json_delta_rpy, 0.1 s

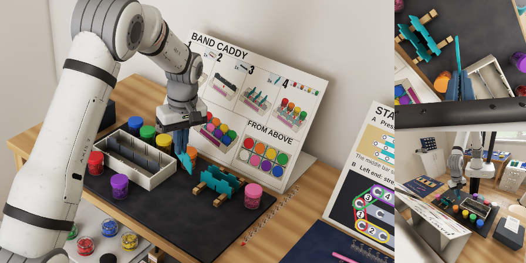R 622 -100 117, 0 0 -100, -63 78 0, 2. Camera -441 -355 954, 80 16 -58, 23 -97 5

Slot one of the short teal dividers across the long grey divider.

{"arm": {"position": {"x": 7.0, "y": 17.1, "z": 0.0}, "rotation": {"roll": -0.2, "pitch": 0.0, "yaw": -6.3}, "grip": 0.00}}
